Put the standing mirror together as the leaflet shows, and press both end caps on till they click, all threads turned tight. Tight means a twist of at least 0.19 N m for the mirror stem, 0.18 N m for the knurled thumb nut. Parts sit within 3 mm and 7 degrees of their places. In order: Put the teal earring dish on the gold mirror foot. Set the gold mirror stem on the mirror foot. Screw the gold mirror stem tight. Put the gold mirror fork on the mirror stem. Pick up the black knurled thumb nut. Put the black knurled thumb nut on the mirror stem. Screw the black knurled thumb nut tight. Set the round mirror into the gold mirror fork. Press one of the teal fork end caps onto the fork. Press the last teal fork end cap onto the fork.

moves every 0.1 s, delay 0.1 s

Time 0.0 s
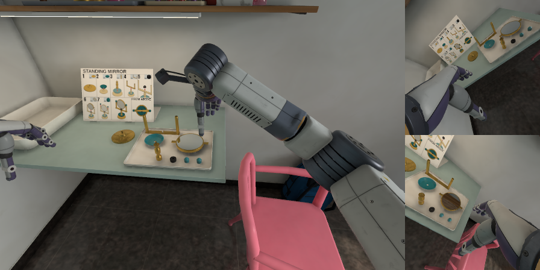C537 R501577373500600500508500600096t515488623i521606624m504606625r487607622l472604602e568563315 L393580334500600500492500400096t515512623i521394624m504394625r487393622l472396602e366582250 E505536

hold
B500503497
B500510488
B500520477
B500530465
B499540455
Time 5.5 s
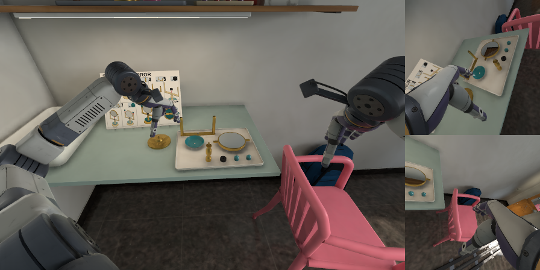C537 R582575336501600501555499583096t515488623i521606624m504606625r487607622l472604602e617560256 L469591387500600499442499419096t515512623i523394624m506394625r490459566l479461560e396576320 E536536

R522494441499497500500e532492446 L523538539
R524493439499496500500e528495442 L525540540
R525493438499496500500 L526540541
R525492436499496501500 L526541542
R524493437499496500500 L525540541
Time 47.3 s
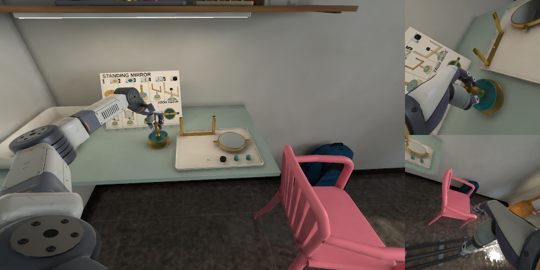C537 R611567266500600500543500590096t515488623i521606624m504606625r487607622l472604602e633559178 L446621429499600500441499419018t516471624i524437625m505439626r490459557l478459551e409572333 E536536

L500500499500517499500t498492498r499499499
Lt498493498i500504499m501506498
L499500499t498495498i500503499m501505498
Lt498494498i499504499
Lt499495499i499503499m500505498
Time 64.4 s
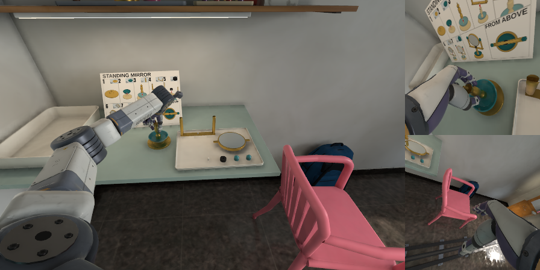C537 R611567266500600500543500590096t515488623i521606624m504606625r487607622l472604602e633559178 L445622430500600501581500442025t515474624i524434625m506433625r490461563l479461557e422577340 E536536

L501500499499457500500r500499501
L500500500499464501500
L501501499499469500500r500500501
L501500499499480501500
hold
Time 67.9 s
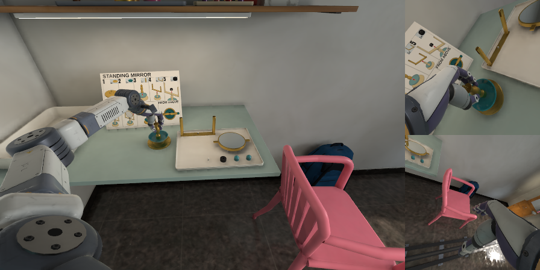C537 R611567266500600500543500590096t515488623i521606624m504606625r487607622l472604602e633559178 L445622429500600501453501412016t516469624i525439625m506439625r489458556l478458551e406573331 E536536

L501500500500510500500
L501500499500511500500
L500499499500511500500
L501500499500511500500t501472488r500499500
L501500499500511500500
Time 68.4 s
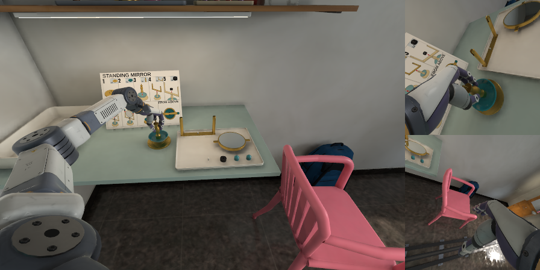C537 R611567266500600500543500590096t515488623i521606624m504606625r487607622l472604602e633559178 L445622429500600501438501422016t516469624i525438625m505439625r489458556l478458551e408573332 E536536

L501499499499511500500
L501499499499511500500
L501500499500511500500
L501499499500511500500
L501499499500509500500t499472488
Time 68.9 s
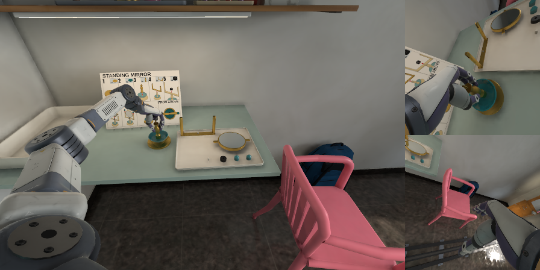C537 R611567266500600500543500590096t515488623i521606624m504606625r487607622l472604602e633559178 L445622429501600501424501435016t517469624i525438625m505439625r490457556l478458551e413574335 E536536

L501499499500506500500
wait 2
Lt498475491i497514495m500513494
Lt499488497i498506498m500506498
Lt500501500i500499500m500499500
Lt500502500i500497500m500497500
L500500499t500504500i501496500m500495500
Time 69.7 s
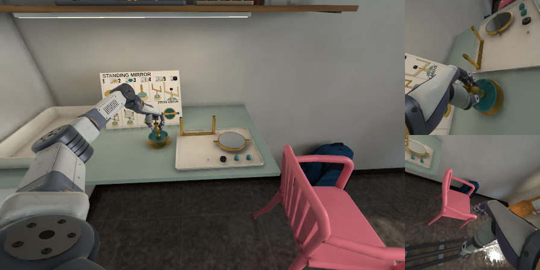C537 R611567266500600500543500590096t515488623i521606624m504606625r487607622l472604602e633559178 L446622429501600501420501440018t517471624i524438625m505439625r490457556l478458551e415575336 E536536

Lt499504500i500495500m500494500r500502502l500501501
Lt499503500m501495500r500501504l501502506
Lt499501500i499498500r500501503l500501504
Lt499499500r500501506l500501503
Lr500501505l500500502
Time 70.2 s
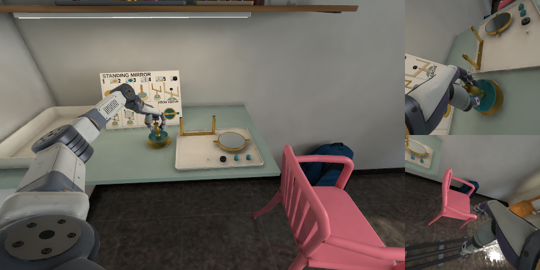C537 R611567266500600500543500590096t515488623i521606624m504606625r487607622l472604602e633559178 L446622429501600501420501440029t516476624i525432625m506432625r490458559l478460554e415575337 E536536

Lr500501505
Lr500500502l501500502
Lr500500501
Ll500500502
L500500500500496500500l500500502
L500500500499483500500
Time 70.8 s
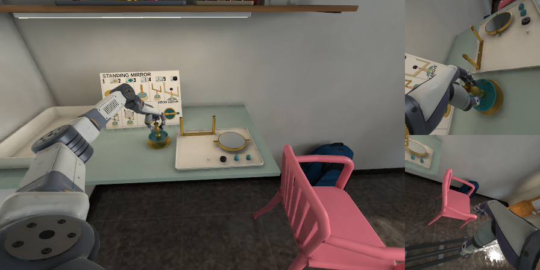C537 R611567266500600500543500590096t515488623i521606624m504606625r487607622l472604602e633559178 L446622429501600501420501440028t516475624i524432625m506431625r490460566l478461558e415575336 E536536

L500500500499471500500
L500500500500463500500
L500500499500460500500
L501500499500458500500
L501500500500457499500
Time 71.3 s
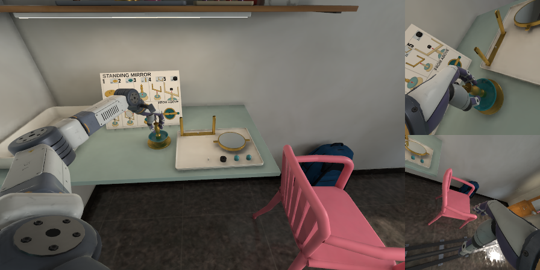C537 R611567266500600500543500590096t515488623i521606624m504606625r487607622l472604602e633559178 L445622429500600500456500410028t516475624i524432625m506431625r490460566l478461559e407572331 E536536

L501500501501455499500
L500500501500453500500
L500500501500452500500e523507516
L501500501500452500500
L501499500500464500500
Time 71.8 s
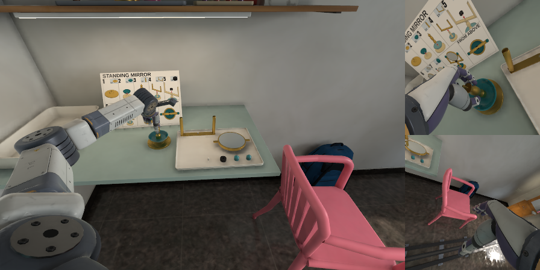C537 R611567266500600500543500590096t515488623i521606624m504606625r487607622l472604602e633559178 L445622429501600500532500405028t516475624i524432625m506431625r490460566l478461559e410573334 E536536

hold
L499500499499495501500
hold
hold
Lt499496500i500505500m500505500
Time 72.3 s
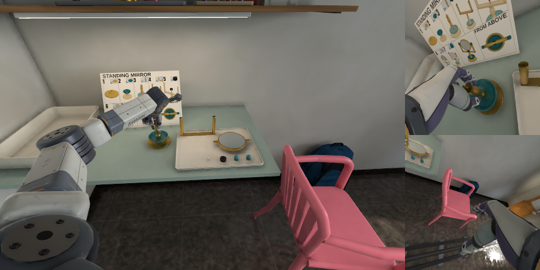C537 R611567266500600500543500590096t515488623i521606624m504606625r487607622l472604602e633559178 L445622429500600501560500420028t516475624i524432625m506431625r490460566l478461559e416575337 E536536

L500501501499501500500
Lt500496500i500505500m500505500
L500500501500501500500t500501500i500505500m500505500
L500500500500502500500i500501500m500505500
L500500500500503500500t501494499i499503499m500502499
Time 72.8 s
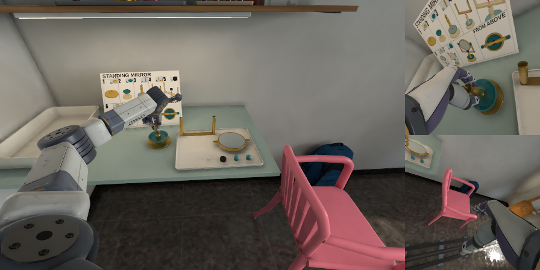C537 R611567266500600500543500590096t515488623i521606624m504606625r487607622l472604602e633559178 L446622429500600500559500419021t515472624i524437626m506437626r490460566l478461559e417575338 E536536

L500500500500505500500t502480494i498508497m500506496r500500498l501500498
L500500500500508500500t502475492i498511496m500509495r500500497
L500500500500510500500r500500497l501500497
L500499500500510500500m500509496r500500497
L500499500500510500500t502475491i498513496m499511496r500500497l501500498
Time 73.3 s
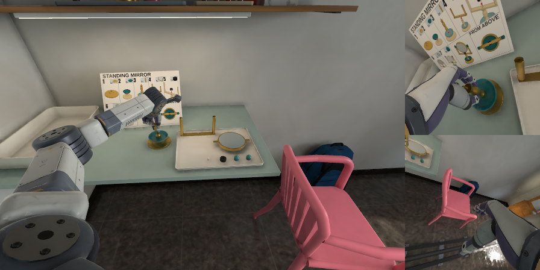C537 R611567266500600500543500590096t515488623i521606624m504606625r487607622l472604602e633559178 L445622429500600500550500414017t516470624i524438625m506439625r490460563l479460557e414575336 E536536

L500499501500509499500t501472489i498515495m499512495r500500497l501500498
L500500501500509500500t501469487i497516494m499513494r500500497l500500498
L500500500500510500500t500469487l500500498
L500500500500510500500r500499497l500500498
L500500501500510499500t499470487m501512494l500499498
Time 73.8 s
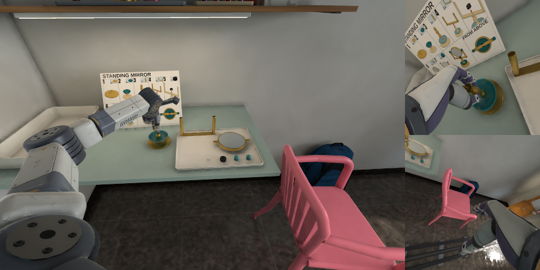C537 R611567266500600500543500590096t515488623i521606624m504606625r487607622l472604602e633559178 L445622429500600500536500407016t518470624i523438625m505440625r490460559l479460554e411574335 E536536

L500499501500510500500
L500499501500510500500
L501499501500510500500t495470487r500498499l500499499
L501499501501510499500
L501499500501510499500
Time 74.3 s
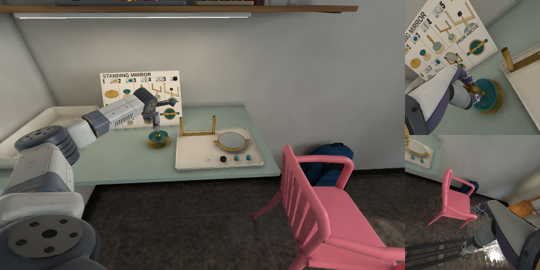C537 R611567266500600500543500590096t515488623i521606624m504606625r487607622l472604602e633559178 L445622429500600499520499402016t520469624i523437625m505440625r490459557l478459552e409573333 E536536

L501500500500510500500t493470487
L501500500500510500500
L501499500500511500500
L501499500500511499500
L501499500500510499500t491470487
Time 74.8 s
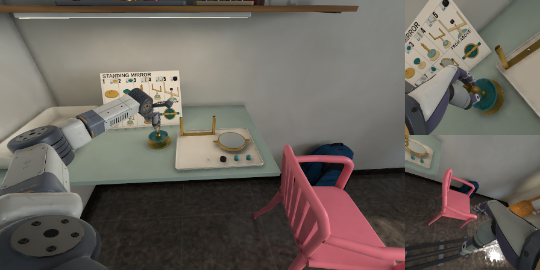C537 R611567266500600500543500590096t515488623i521606624m504606625r487607622l472604602e633559178 L445622430500600500503500400016t520469624i523437625m505440625r490457556l478459551e407572331 E536536

L501499500500510500500
L501499500500510500500
L500500500500511500500t490471487
L500499499500510500500
L500499499500507500500t489470487i499517494
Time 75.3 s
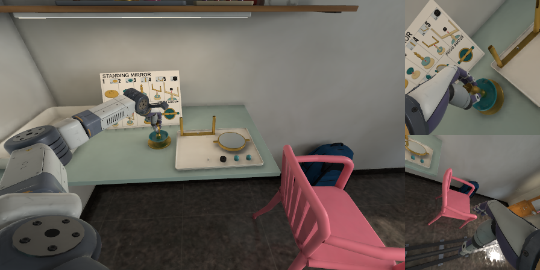C537 R611567266500600500543500590096t515488623i521606624m504606625r487607622l472604602e633559178 L446622430500600500487500401016t520469624i523437625m505440625r490457556l478459551e406571331 E536536

hold
Lt488471487i498516494
hold
hold
hold
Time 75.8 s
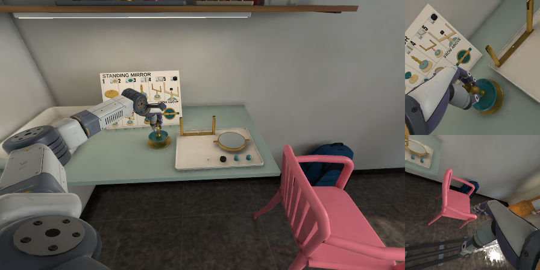C537 R611567266500600500543500590096t515488623i521606624m504606625r487607622l472604602e633559178 L446622429500600500482500402016t516469624i524438625m505439625r490457556l478459551e406571331 E536536

hold
L500499499499501500500
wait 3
Lt495485495i499508498m500507497
Lt500501500i500501500m500501500
Lt500502500i500498500m500498500
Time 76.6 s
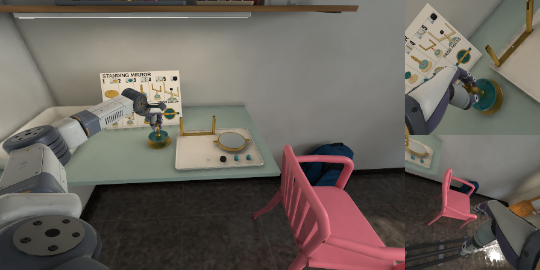C537 R611567266500600500543500590096t515488623i521606624m504606625r487607622l472604602e633559178 L446622429500600500482500402016t516469624i524438625m505438625r490457556l478459551e406571330 E536536

Lt499504500i500496500m500496500
Lt499504500i500496500m500495500
Li500497500
Lr500501502l500501501
Li499499500m501499500r500501504l500501503
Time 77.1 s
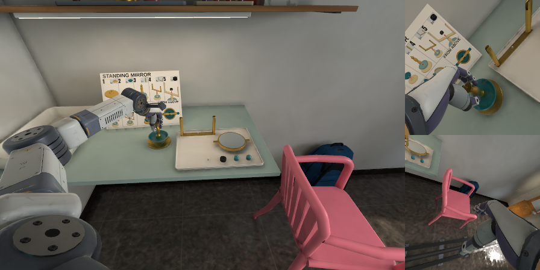C537 R611567266500600500543500590096t515488623i521606624m504606625r487607622l472604602e633559178 L446622429500600500481500402027t515474624i525433626m505433625r490457556l478459551e406571331 E536536

hold
Lr500501506l501501506
hold
Lr500501505
Lr500500502l500500502
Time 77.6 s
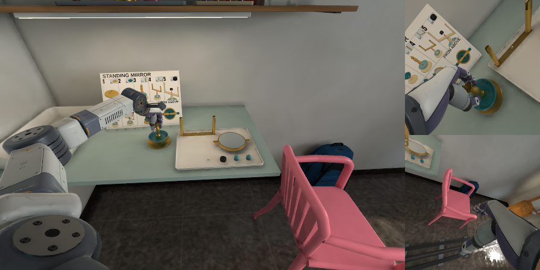C537 R611567266500600500543500590096t515488623i521606624m504606625r487607622l472604602e633559178 L446622429500600500481500402028t515475624i524432626m506432625r490459562l478460556e406571331 E536536

Lr500500502
hold
hold
L500501501
hold
hold
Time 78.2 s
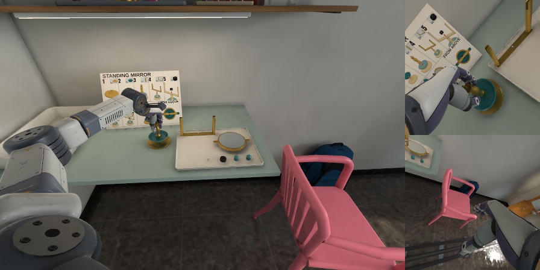C537 R611567266500600500543500590096t515488623i521606624m504606625r487607622l472604602e633559178 L446622429500600500481500402028t515475624i524432626m506432625r491460566l478460559e406571331 E536536

hold
L500489500t500506501i500494500m500494500
L500479500
L499470500t500505500
L500469500
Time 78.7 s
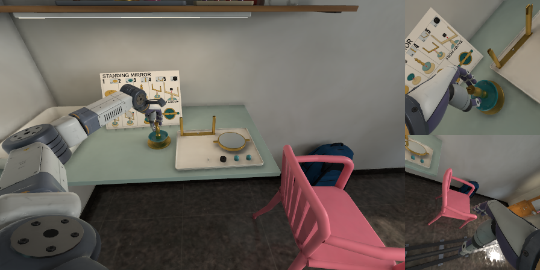C537 R611567266500600500543500590096t515488623i521606624m504606625r487607622l472604602e633559178 L446617429500600500481500402038t515480625i524427626m506427625r491460566l478460559e406570331 E536536

L500471500
L501476500
L500486500
L500494500
hold
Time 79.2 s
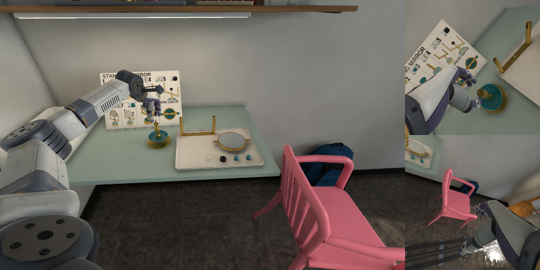C537 R611567266500600500543500590096t515488623i521606624m504606625r487607622l472604602e633559178 L445605429500600500481500402040t515481624i524426626m506426625r491460566l478460559e406568332 E536536

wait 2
Li500498500m500499500
Lt500507502i500491502m500494501r499501505l501501501
Lt500518501i499481501m500484501r499500524l501503515
Lt500524499i498474498m499478501r496473550l499491538
Lt500523497i497482498m498478500r496444548l493458546
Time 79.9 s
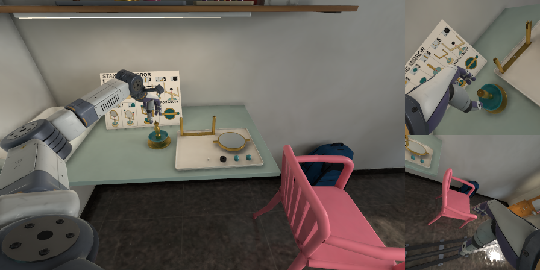C537 R611567266500600500543500590096t515488623i521606624m504606625r487607622l472604602e633559178 L445605430500600500481500402066t515493626i523411627m506415627r490462584l480464570e406568332 E536536

Li498490498m498483498r499444527l492438527
Li499496499r501465505l495451504
Li500498499m500496499r501484498l499475493
Lr500490498l500489495
hold
